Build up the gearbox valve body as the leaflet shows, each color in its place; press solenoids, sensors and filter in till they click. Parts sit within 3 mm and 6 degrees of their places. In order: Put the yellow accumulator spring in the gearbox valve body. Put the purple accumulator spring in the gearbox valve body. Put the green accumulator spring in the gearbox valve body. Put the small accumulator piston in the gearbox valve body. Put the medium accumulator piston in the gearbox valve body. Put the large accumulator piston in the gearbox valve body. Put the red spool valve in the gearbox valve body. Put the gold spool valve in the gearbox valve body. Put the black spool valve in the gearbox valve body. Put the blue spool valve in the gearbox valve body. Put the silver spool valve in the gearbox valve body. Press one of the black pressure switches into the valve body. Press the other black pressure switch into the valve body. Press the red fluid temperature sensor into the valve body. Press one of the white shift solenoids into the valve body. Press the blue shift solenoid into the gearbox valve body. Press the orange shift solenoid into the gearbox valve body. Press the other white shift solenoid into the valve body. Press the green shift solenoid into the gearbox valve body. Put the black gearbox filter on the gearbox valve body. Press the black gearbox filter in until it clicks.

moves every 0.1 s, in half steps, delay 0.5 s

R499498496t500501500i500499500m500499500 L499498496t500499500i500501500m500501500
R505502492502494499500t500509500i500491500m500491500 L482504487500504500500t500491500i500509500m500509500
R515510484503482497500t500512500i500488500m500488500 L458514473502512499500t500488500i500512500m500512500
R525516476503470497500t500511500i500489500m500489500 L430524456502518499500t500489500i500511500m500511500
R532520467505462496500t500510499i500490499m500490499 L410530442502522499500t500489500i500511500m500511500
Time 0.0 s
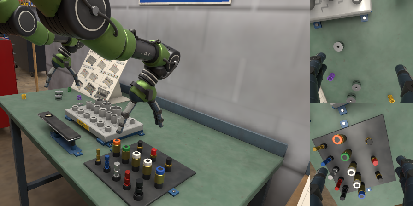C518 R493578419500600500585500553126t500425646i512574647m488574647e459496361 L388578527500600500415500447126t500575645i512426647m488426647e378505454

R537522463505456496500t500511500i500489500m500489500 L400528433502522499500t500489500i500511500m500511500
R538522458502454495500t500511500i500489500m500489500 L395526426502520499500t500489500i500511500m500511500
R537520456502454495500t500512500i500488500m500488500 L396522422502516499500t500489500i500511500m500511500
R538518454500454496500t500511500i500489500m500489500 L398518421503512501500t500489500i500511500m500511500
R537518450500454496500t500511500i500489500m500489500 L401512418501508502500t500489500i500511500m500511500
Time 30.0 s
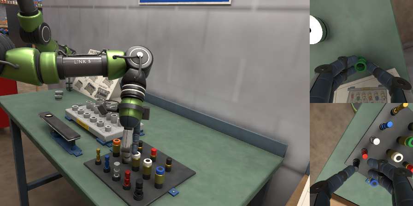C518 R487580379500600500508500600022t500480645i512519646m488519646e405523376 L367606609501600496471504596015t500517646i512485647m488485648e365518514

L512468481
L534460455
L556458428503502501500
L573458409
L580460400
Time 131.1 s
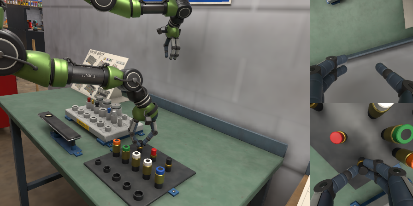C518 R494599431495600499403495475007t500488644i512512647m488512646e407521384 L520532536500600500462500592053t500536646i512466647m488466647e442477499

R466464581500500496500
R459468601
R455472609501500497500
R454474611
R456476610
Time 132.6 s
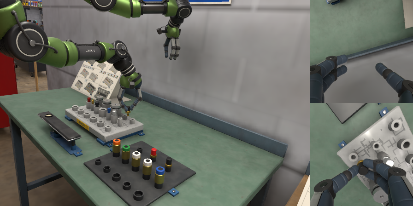C518 R476583477497600498403496476006t500488645i512512647m488512646e410516404 L520532536500600500462500592053t500536646i512466647m488466647e442477499

hold
hold
R499500498501500502500
R499504496501500504500
R498506494
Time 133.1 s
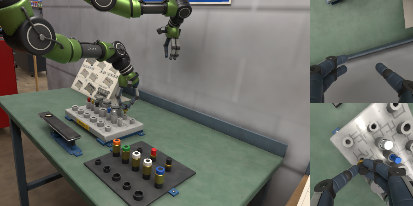C518 R474585485495600498403495476007t500488645i512512647m488512646e412513410 L520533536500600500462500592053t500536646i512466647m488466647e442477499

R498510494
R497512497
R497512497
R497512499
R499512498
R499512498
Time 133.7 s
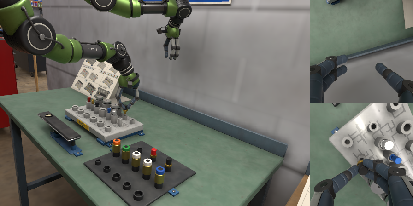C518 R474585485494600499403494476007t500488645i512512647m488512646e412513410 L520533536500600500462500592053t500536646i512466647m488466647e442477499

R499512496
R499512496
R499512496
R497514497t500514494m500488495
R497518497t500516493i500485494m500487494
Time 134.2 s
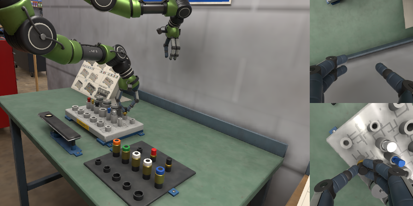C518 R473588484493600499403493476007t500488645i512512647m488512646e413512410 L520532536500600500462500592053t500536646i512466647m488466647e442477499

R497520497t500518491i500483493m500485493
R497516497501500502500t500518491
R497510497t500519490i500483492
R497504497t500518491
R497500497
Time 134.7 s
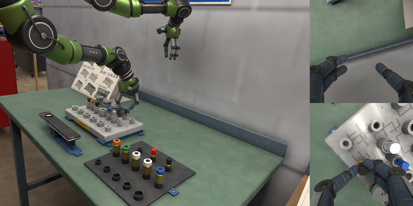C518 R473590484494600499403494476006t500488645i512512647m488512646e413512411 L520532536500600500462500592053t500536646i512466647m488466647e442477499

R497494497
R497490497
Rt500517491i500483493m500486494
R497490499t500514494i500487495m500489496
Rt500516493i500485494m500487495
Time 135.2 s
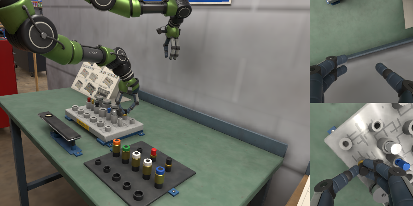C518 R474591484493600500403493476005t500489644i512512646m488512646e413512411 L520532536500600500462500592053t500536646i512466647m488466647e442476499

Rt500518491i500483493m500486494
Rt500519490m500485493
hold
R497498497
hold
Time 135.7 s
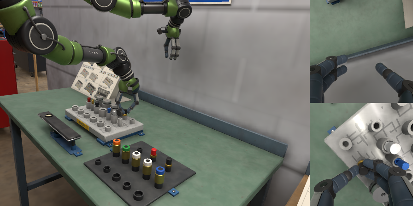C518 R473590484493600499403493476006t500489644i512512647m488512646e413512410 L520533536500600500462500592053t500536646i512466647m488466647e442477499

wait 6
Rt500516492i500486494m500488495
Rt500506497i500495498m500495498
Rt500499500i500501500m500501500
Rt500498500i500502500m500502500
R499498498t500498500i500503500m500503500
Rt500497500i500504500m500504500
Rt500492500i500509499m500508500
hold
Rt500495501i500505500m500504501
hold
R499496496
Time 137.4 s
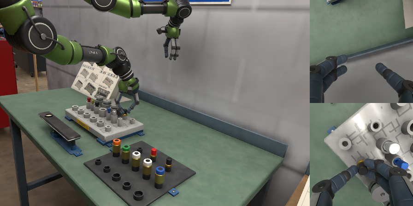C518 R473590484493600499403493476012t500485645i512514647m488514646e413512410 L520532536500600500462500592053t500536646i512466647m488466647e442477499

R499478496i500499500
R500458494
R510452475501502497500
R522462451501504497500
R539476421500508496500
R550488400499510496500
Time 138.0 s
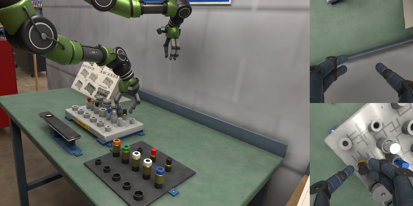C518 R473590484493600499403493476026t500478646i512522647m488521647e413512411 L520533536500600500462500592053t500536646i512466647m488466647e442477499

R559496388499510496500
R562502385500510496500
R563508384500510496500
R563512384499510496500
R562514387499510496500
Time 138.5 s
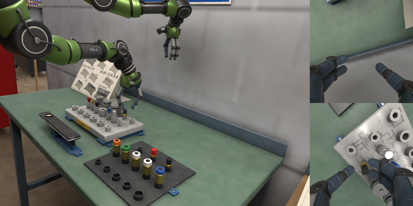C518 R477583478494600500403495478026t500478646i512521647m488521647e411515404 L520533536500600499462501592053t500536646i512466647m488466647e442477499

R562516387499510498500
R564516386499512498500
R564518386500512500500
R564518386498512501500
R562518387499510503500
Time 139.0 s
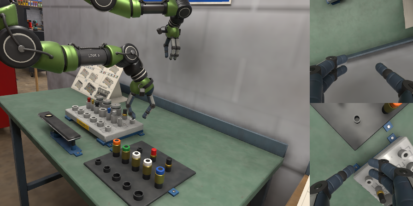C518 R491583453497600500401497486026t500478646i512521647m488521647e410519393 L520532536500600500462500592053t500536646i512466647m488466647e442477499

R561516390499510503500
R559516395501510502500
R550518411500508500500
R536520431498506501500
R521514460
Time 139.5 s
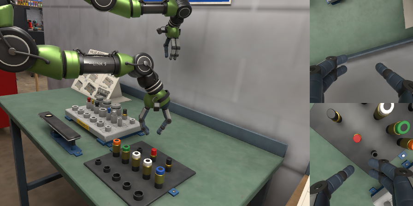C518 R505588429497600500400497494026t500478646i512521647m488521647e414519387 L520532536500600500462500592053t500536646i512466647m488466647e442477499

R508506480
hold
hold
hold
hold
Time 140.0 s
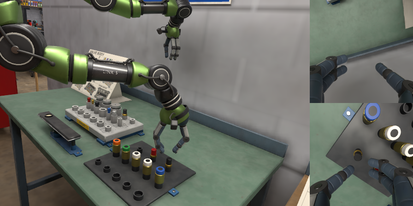C518 R518592408495600501400495501026t500478646i512521647m488521647e421517383 L520532536500600500462500592053t500536646i512466647m488466647e442477499

hold
R498498501
hold
hold
hold
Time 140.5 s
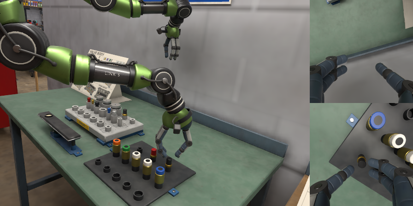C518 R519593406495600500400495501026t500478646i512521647m488521647e422517382 L520532536500600500462500592053t500536646i512466647m488466647e442477499

R498512501502502499500
R498526501
R497534499
R497532499
R497522499
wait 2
Rt500505500i500495500m500495500
Rt500506500m500494500
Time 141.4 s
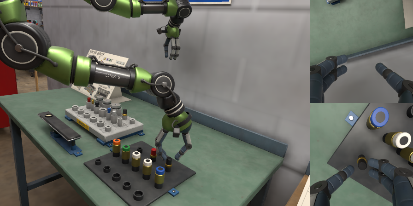C518 R519596406495600501400495502026t500478646i512521647m488521647e423516383 L520532536500600500462500592053t500536646i512466647m488466647e442477499

Rt500506500i500495500m500494500
Rt500506500i500494500m500494500
Rt500506500i500494500m500494500
Rt500506500i500494500m500494500
Rt500501499i500499499m500493499
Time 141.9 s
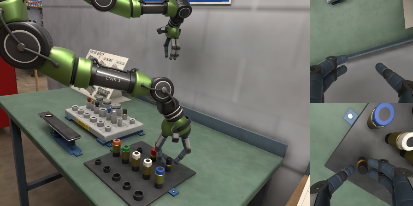C518 R519599406495600501400495502022t500480646i512519647m488519647e424516383 L520532536500600500462500592053t500536646i512466647m488466647e442477499

Rt500506497i500495498m500495498
Rt500514493i500489495m500490495
Rt500521490i500484493m500487493
R497494499t500516493i500487495m500490495
R497478499i500486495
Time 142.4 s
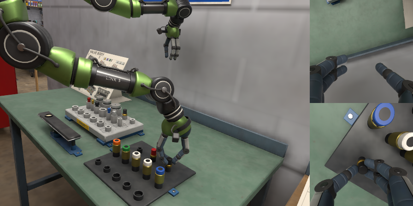C518 R519599406495600501400495502009t500486647i512514648m488512648e424516383 L520532536500600500462500592053t500536646i512466647m488466647e442477499

R497460503t500514494
R492454518
R484456542499500498500
R472462573
R460466598499500496500
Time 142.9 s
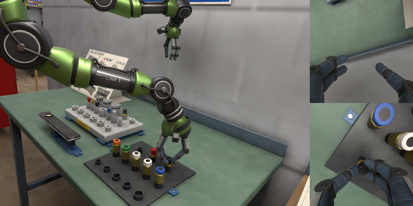C518 R519599406495600501400495502006t500488645i512514647m488510646e424516383 L520532536500600500462500592053t500536646i512466647m488466647e442477499

R450470613500500496500
R444474617
R441478616
R438480615
R436482614
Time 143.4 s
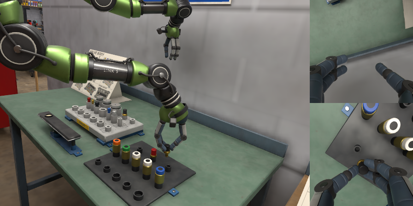C518 R516590414496600500400496502006t500488645i512514647m488510646e421517384 L520532536500600500462500592053t500536646i512466647m488466647e442477499

R433484613
R431486611501500502500
R431488611
R432490609501500504500
R435494601500500504500
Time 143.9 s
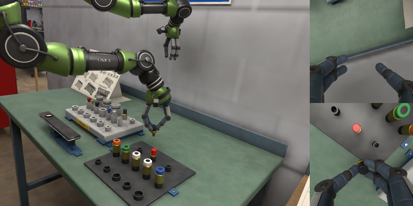C518 R504585440498600500400498502006t500488645i512514647m488510646e416518391 L520532536500600500462500592053t500536646i512466647m488466647e442477499

R448500584500500504500
R463506561i500485493m500489495
R478506534
hold
R494500502503500501500i500485494
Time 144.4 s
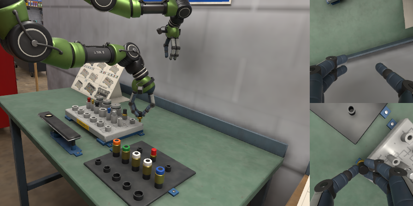C518 R489583464497600500400497502006t500488645i512514647m488510646e414516400 L520532536500600500462500592053t500536646i512466647m488466647e442477499

hold
Rt500516493m500489495
hold
Ri500484493m500488495
Ri500483493
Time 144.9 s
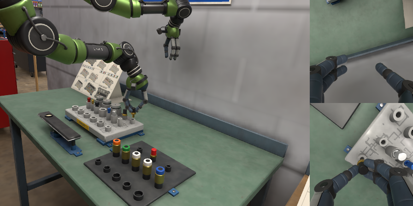C518 R483584475496600500400496502006t500488645i512513647m488510646e415513408 L520533536500600500462500592053t500536646i512466647m488466647e442477499

R500498496
hold
Rt500517492
hold
R497498497t500518492i500482492m500487494
hold
Rt500518491m500486494
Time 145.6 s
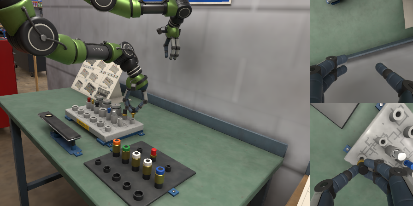C518 R483584475495600501400495502006t500488645i512513647m488510646e415513408 L520533536500600500462500592053t500536646i512466647m488466647e442477499

R499500498499500503500t500519491i500481492
R499504496498500505500i500481491m500485493
R499508496496500508500
R497512497
R497512499
R499512498
R499512496
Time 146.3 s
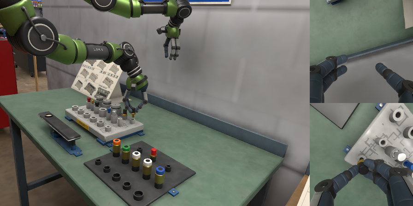C518 R483584475494600500400494502006t500489645i512513647m488510646e415513408 L520532536500600500462500592053t500536646i512466647m488466647e442477499

R499512496
R497512497
R497512497
R497512499
R499514496
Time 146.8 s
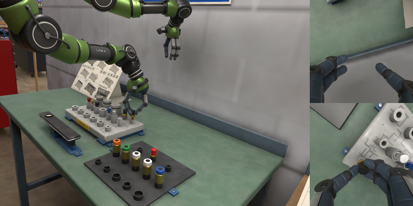C518 R483587475491600499400491502005t500489645i512513647m488510646e417511409 L520533536500600500462500592053t500536646i512466647m488466647e442477499

R499514496
R497516497
R497520497
R496518495
R496510495t500520490i500483493
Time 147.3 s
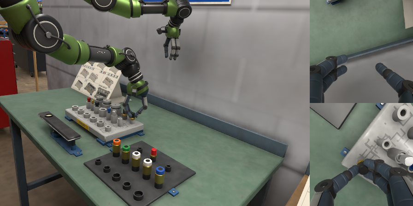C518 R483590475491600499400491502005t500489645i512513646m488510646e417511410 L520533536500600500462500592053t500536646i512466647m488466647e442477499

R496506495
R496502495
R496496495
R497492497
R497490497
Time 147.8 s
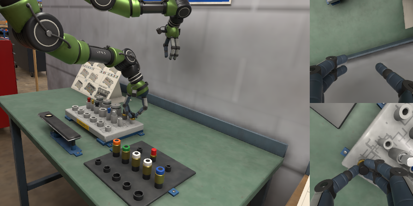C518 R483591475492600499400492502005t500489644i512513646m488509646e418510411 L520532536500600500462500592053t500536646i512466647m488466647e442477499

hold
hold
hold
R497496497
hold
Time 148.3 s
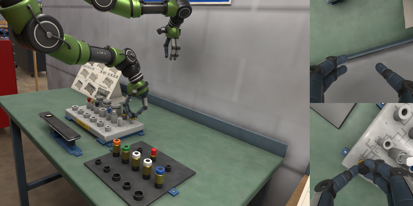C518 R483591475491600499400491502005t500489644i512514646m488510646e418511410 L520533536500600500462500592053t500536646i512466647m488466647e442477499

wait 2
Rt500512495i500489496m500491496
Rt500502499i500498499m500498499
Rt500499500i500501500m500501500
Rt500498500i500502500m500503500
Rt500497500i500503500m500504500
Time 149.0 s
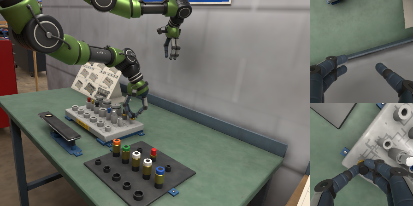C518 R483591475492600499400492502005t500489645i512514646m488510646e417511410 L520533536500600500462500592053t500536646i512466647m488466647e442477499

R499498496t500494500i500506500m500508500
Rt500492500i500507500m500510500
Ri500504500
Rm500504500
Rt500499500
R497490497
R497472497
R500456489
